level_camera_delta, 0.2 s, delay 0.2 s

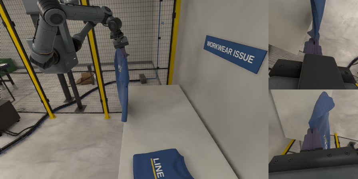R -80 242 913, 19 97 12, -94 22 -26, 3. L -183 243 1299, 8 94 -33, -96 -1 -26, 3. Base. Camera 1713, -2 49 87, 100 5 0

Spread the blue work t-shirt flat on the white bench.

R597502456486487476497 L532500432500479500498 B500500500
